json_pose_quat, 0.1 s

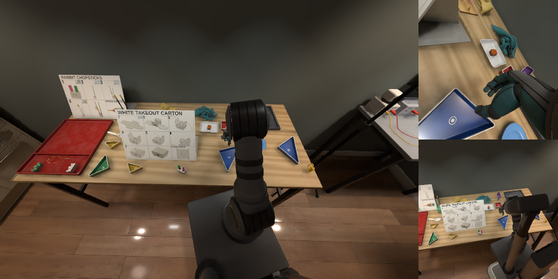R 456 -99 88, -24 -1 -97, 97 2 -24, 31, tips 13 18 105, 18 61 105, 3 61 105. Base. Camera 11 138 748, 59 -17 -79, -27 -96 0
{"arm": {"position": [0.456, -0.099, 0.088], "rotation": [0.083, -0.695, -0.709, 0.086], "gripper": 0.031, "thumb": [0.013, 0.018, 0.105], "index": [0.018, 0.061, 0.105], "middle": [0.003, 0.061, 0.105]}, "base": [0.000, 0.000, 0.000]}

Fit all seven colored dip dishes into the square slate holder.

{"arm": {"position": [0.453, -0.098, 0.046], "rotation": [0.084, -0.695, -0.708, 0.086], "gripper": 0.020, "thumb": [0.013, 0.024, 0.105], "index": [0.018, 0.056, 0.105], "middle": [0.003, 0.056, 0.105]}}
